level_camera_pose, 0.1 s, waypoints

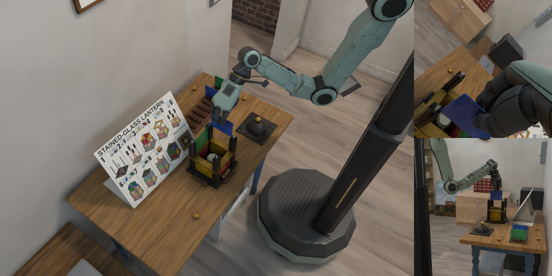R 66 1013 878, -17 99 2, -56 -8 -82, 0, tips 19 48 148, 30 65 150, 8 64 150, -14 52 68. Base. Camera 1285, 0 79 61, 100 -1 0
R517753470483599502444492418000t500500500i500500500m500500500r500500500 B500500500

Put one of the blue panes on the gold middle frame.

R517754470484599502443492418000t502518493i498492497m499491496
